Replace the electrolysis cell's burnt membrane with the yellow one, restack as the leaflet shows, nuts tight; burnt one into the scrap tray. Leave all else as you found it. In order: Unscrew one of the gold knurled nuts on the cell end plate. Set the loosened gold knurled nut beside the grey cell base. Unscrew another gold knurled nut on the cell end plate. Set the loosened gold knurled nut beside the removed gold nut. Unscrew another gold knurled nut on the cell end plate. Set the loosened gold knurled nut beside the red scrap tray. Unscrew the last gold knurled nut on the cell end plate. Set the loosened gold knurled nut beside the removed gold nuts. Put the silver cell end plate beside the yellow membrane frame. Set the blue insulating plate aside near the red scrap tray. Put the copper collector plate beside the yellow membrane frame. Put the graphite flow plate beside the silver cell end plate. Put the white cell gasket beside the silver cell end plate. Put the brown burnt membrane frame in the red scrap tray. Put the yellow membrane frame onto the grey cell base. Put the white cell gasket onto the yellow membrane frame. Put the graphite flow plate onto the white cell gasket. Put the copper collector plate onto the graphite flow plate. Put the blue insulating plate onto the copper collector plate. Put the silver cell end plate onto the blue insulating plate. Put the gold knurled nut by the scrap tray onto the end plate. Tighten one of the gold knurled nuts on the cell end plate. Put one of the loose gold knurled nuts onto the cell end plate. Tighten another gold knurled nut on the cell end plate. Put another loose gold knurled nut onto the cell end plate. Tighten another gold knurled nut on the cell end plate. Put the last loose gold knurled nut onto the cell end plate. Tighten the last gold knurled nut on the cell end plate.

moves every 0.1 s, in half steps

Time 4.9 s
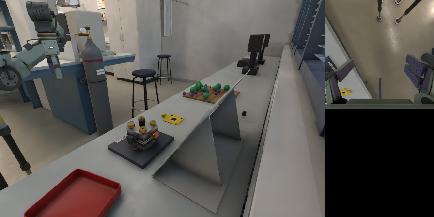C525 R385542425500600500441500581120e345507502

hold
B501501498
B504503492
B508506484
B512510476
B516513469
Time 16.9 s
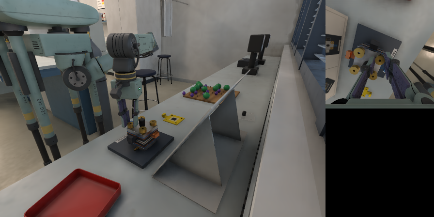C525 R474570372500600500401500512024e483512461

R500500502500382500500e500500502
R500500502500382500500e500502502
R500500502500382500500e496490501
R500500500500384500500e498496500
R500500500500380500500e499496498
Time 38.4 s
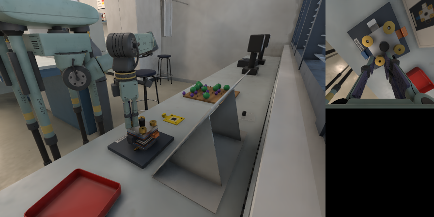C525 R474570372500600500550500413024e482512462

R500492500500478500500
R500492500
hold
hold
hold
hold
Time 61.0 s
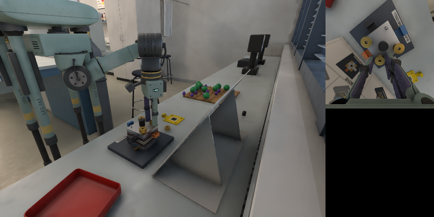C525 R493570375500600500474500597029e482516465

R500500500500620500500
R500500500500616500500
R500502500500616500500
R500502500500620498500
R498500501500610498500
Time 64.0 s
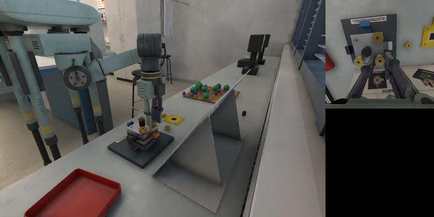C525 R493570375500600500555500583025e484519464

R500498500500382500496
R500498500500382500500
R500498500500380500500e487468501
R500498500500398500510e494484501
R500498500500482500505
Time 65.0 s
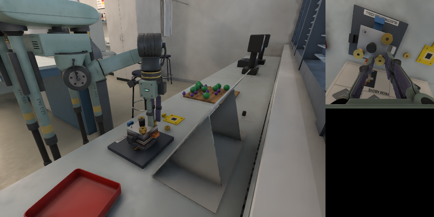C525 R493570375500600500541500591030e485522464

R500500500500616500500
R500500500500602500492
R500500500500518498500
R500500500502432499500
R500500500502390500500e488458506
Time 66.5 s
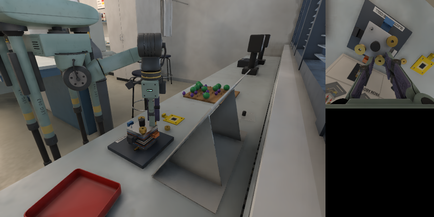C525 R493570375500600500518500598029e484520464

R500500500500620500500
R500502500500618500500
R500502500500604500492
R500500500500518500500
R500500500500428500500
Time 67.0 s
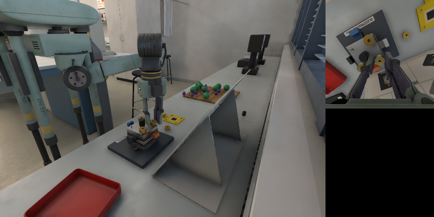C525 R493570375500600500584501554025e486528463

R500498500500388500500
R500498500502382500500
R500498500502380500496e487454503
R500498500500382500500
R500498500500382500500
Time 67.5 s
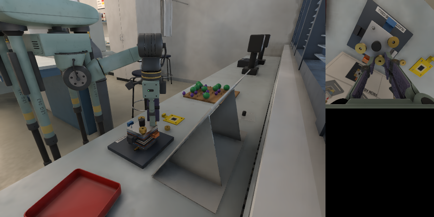C525 R493570375500600500490500600024e483517465

R500498500500400500510
R500498500500482500505
R500500500500570500500
R500500500500612500500
R500500500500618498500e513536497
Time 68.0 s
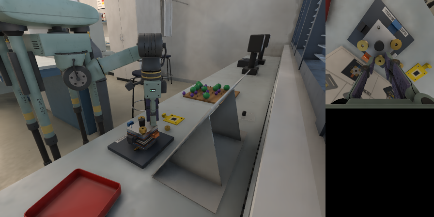C525 R493570375500600500498500600028e484519465

R498500500500616500500
R498500500500616500500
R500500500500618500500
R500500500500602500492
R500500500500518500500
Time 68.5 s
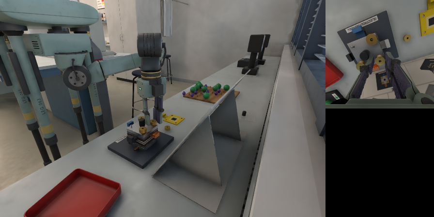C525 R493570375500600500586500551026e486528463

R500500500502430500500
R500500500502388500500
R500500500500382500500e486456507
R500500500500382498496
R500500500500382500500
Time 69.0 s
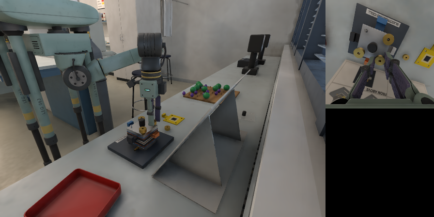C525 R493570375500600500514500599024e484519464

R500500500500380500500
R500500500500388500500
R500500500500430500500
hold
hold
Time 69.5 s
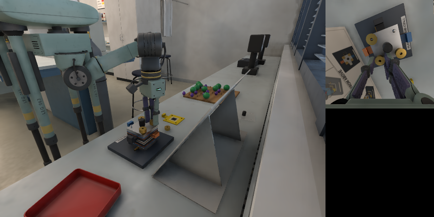C525 R493570375500600500442500582024e481512465

hold
R500500500500550500510
R500502500500598500505
R500502500500616500500
R500500500500616500500
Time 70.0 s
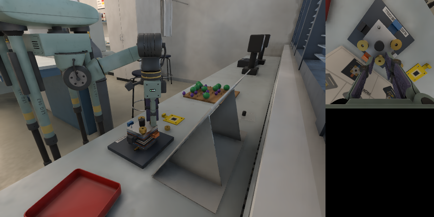C525 R493570375500600500497500600029e483519465

R498500500500620500500
R500500500502620500500
R500500500502616499500e510528494
R500500500500600500492
R500500500500518500500
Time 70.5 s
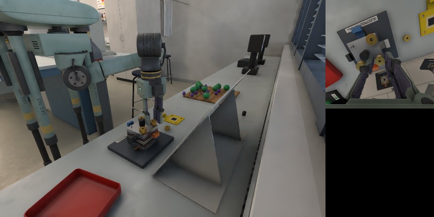C525 R493570375500600500586500551028e486528463

R500500500500430500500
R500500500500390500500
R500500500500382500500
R500500500500382500496
R500500500500380500500e485454503
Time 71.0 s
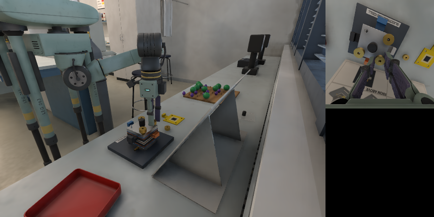C525 R493570375500600500514500599024e484521465

R500500500502382500500
R500500500500398500510
R500500500500482500505
R500500500500570500500
R500500500500610500500
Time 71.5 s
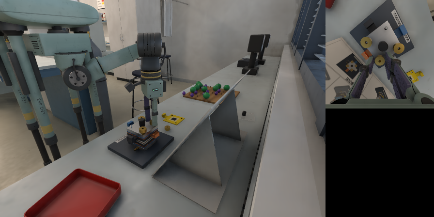C525 R493570375500600500475500597029e483516465

R500502500500618500500
R500500500500620500500
R500500500500618500500
R500500500500618500500
R500502500500602498492e506520493
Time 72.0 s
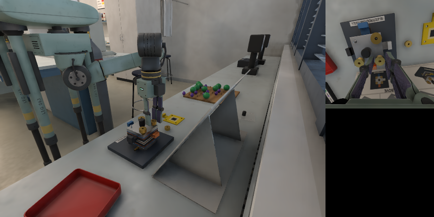C525 R493570375500600500577501564029e486528464

R500500500500516498500e494476501
R500500500502430500500e482436506
R500498500500390500500
R500498500500382500500e489466504
R500498500500380500496
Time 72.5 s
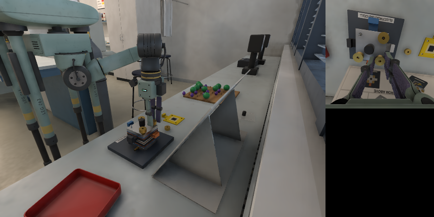C525 R493570375500600500535500594025e483518465

R500498500500384500500
R500498500500382500500
R500498500500398500510e492482500
R500498500500482500505
R500498500500570500500
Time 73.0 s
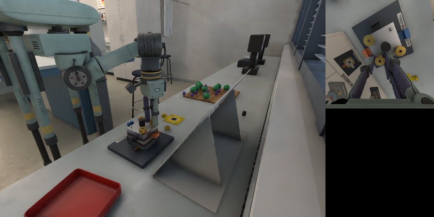C525 R493570375500600500458500591029e481513465

R500500500500610500500
R498502500500618500500
R500502500500618500500
R500500500500618500500
R500500500500618500500
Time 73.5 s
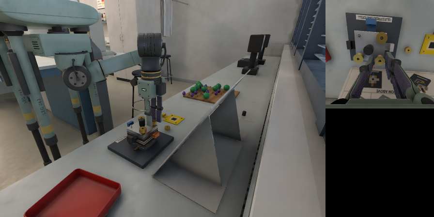C525 R493570375500600499560501580030e485525464

R500502502500600500492
R500500500500518498500
R500500500502432499500
R500500500502390500500e489458504
R500500500500380500500
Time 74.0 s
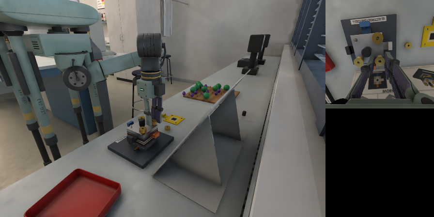C525 R493570375500600500556500583025e485524464

R500500500500380500496
R502500500500382500500
R502500500500382500500
R502500500500396500510
R500500500500482500505
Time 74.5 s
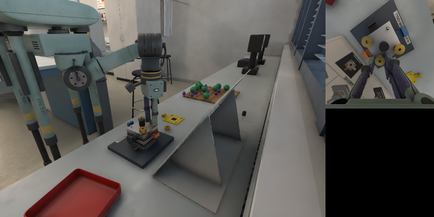C525 R493570375500600500454500589025e481514465

R500500500500568500500
R500500500500612500500
R500500500500618500500e513534497
R498500500500618500500
R498500500500616500500
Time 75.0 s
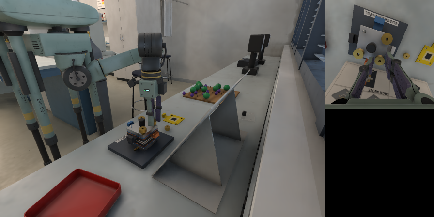C525 R493570375500600500541500591030e485522464

R500500500500616500500
R500500500500602500492
R500500500500520498500
R500500500500432498500
R500500500500390500500
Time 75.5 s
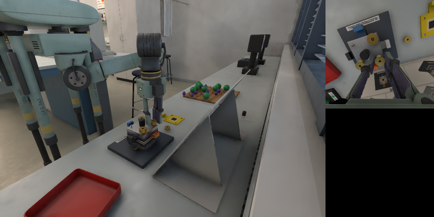C525 R493570375500600500572500569025e486526464

R500500500500382500500
R500500500500380500496e486458505
R500500500500380500500
R500500500500380500500
R502500500500396500510
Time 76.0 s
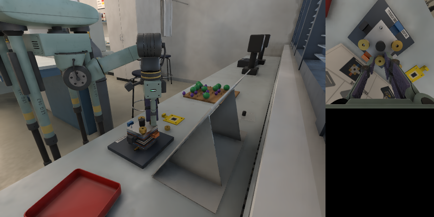C525 R493570375500600500469500595024e482515464

R502500500500470500505
R500500500500548500500
R500500500500584502500e510528502
R498500500500592502500
R500500500500590500500
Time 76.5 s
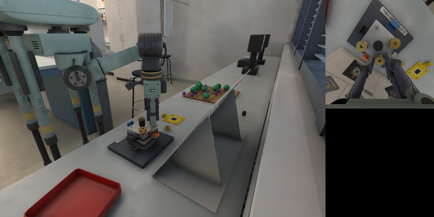C525 R493570375499600500500500600029e483518464

R500500500500590500500
R500500500500590500500
R500500500500584500500
R498500500500552500500
hold
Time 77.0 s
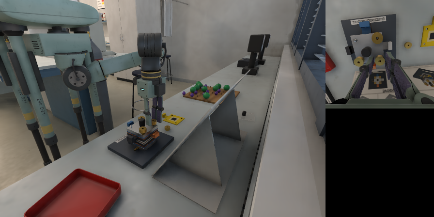C525 R493570375500600500567500574029e486526464

hold
hold
R502500500500462500488
R502500500500424500500
R500500500500412500500
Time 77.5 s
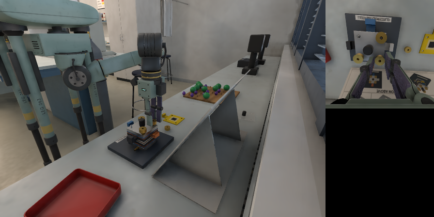C525 R493570375500600500545500589025e485523464

R500500500500410500500
R500500500500412500500e487464503
R500500500500410500500
R500498500500412500490
R500498500500418500500
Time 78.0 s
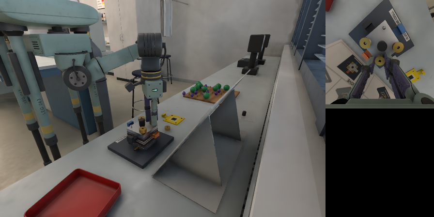C525 R493570375500600500463500593024e482514465

R500494500500448500500
R500492500500482500500
hold
R500498500
hold
hold
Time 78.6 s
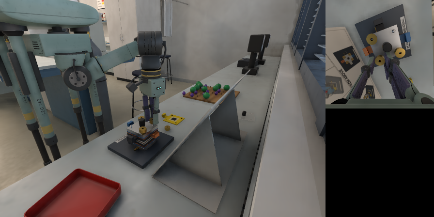C525 R493569375500600500442500582024e481511464

R500486500
R502472500500502500500
R507466506500508500500
R516472512500522500500
R537486525500550500500
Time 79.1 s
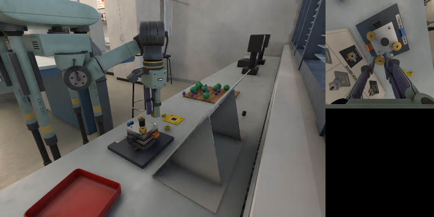C525 R496562377500600500454500589024e480510465

R557504538500578500500
R569534547500596500500
R574562550500604498500e505568530
R571580549500600498500
R562588543500588498500
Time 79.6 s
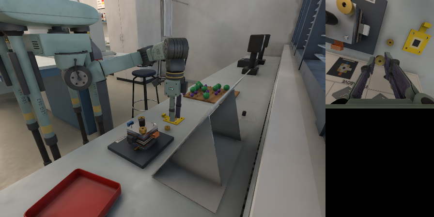C525 R514576390499600500540500592024e482527472

R543588528500560498500
R522580513500530498500
R507556506500514498500
R501532502
R500514500
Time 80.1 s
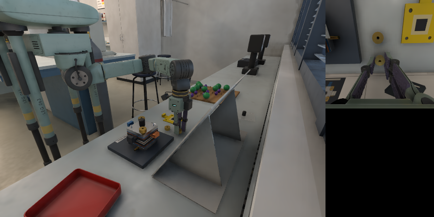C525 R519592393500600500559500581024e481538475

hold
hold
R500500500500500500512
hold
hold
hold
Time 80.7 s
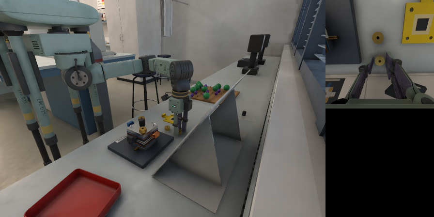C525 R519592393500600500559500581036e482538475

hold
R500490500
R498476500
R488448497500502500500
R473422494500508500497
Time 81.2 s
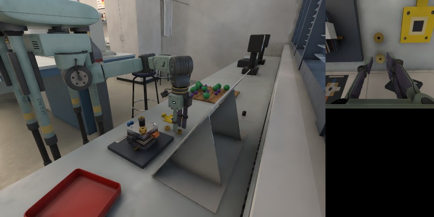C525 R518586393500600500560500580036e481535475

R442404484500518500500
R415404478500528500497e491442496
R397418474500534500500e491446494
R391440472501536502500e496460491
R399468474501534502500
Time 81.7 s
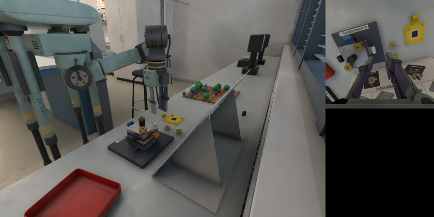C525 R495563387501600500578499562032e479521474

R413490477501528502500
R444500487499518504500
R473504494499510504497
R490508498500504502500
R497508497
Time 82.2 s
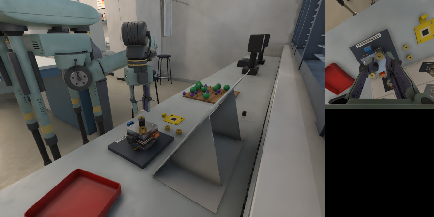C525 R482563383500600500587500550029e480521472

R500506498
R500504500
hold
hold
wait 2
R500504500
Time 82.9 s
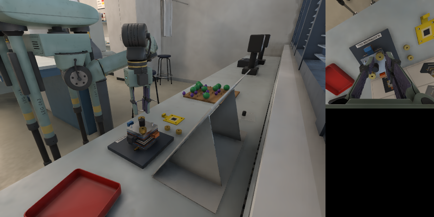C525 R481564383500600500587500550029e480521472

R500518500
R500532500
R500530500
R500522500
R498512500
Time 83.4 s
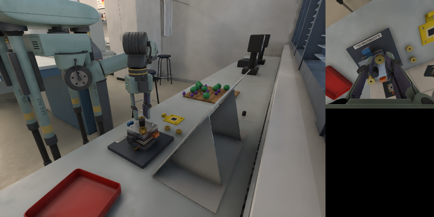C525 R481570383500600500587500550029e481524472

hold
hold
R500498500500500500489
hold
hold
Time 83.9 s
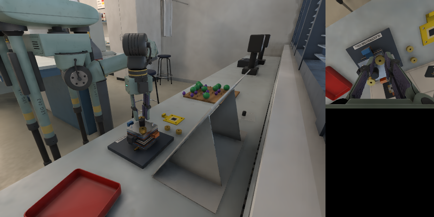C525 R481570383500600500587500550025e481525472

hold
hold
hold
R500500500500500500490
hold
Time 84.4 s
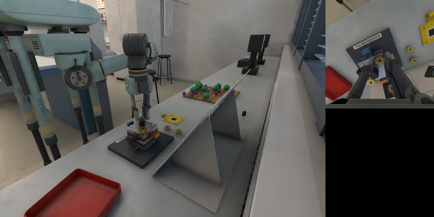C525 R481570383500600500587500550024e481525472

hold
hold
hold
R500500498500456500500
R500500498500410500500e485456505
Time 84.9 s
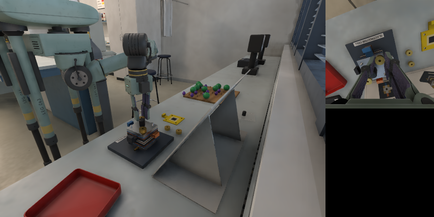C525 R481570383500600500573500568024e481523472

R500500498500392500500
R500500500500390500500
R502500500500392500500
R502500500500392500500e492482500
R502500500500392500500e496490499
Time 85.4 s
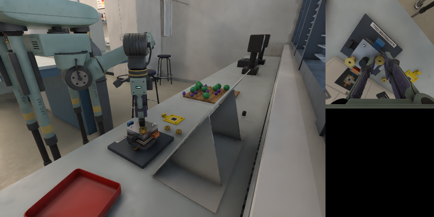C525 R481570383500600500479500598024e476512473

R502500500500392500500e500500500
R502500500500392500500e500502500
R502500500500392500500e502506499
R501500502500390500500e498498500
R501500502502392500500e500498500
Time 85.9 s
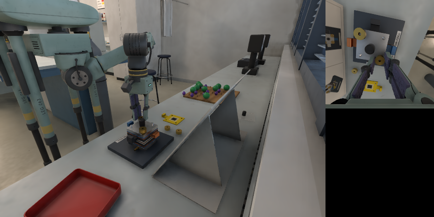C525 R482570383500600499405500533024e476512474

R501500502502392500500e500498500
R501500502500392500500e500500500
R500500502500394500500e502506500
R500500502502406500510e504508501
R500500502502484500506
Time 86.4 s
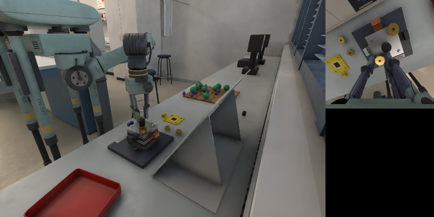C525 R482570383500600500415500447026e476513473

R500500502500570500500
R500502500500610500500
R500502498500616500500
R500500498500616500500e514534495
R500500500500616500500e505512497
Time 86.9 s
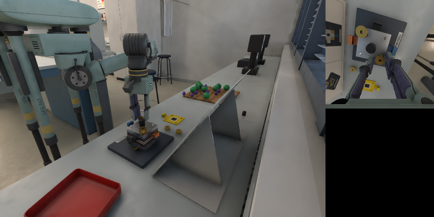C525 R482570383500600500411500545030e481524473

R500500500500616500500e500500498
R498500500500618500500e500500498
R498500500500616500500e500500498
R500500500500618500500e500498498
R500500500500616500500e500498498
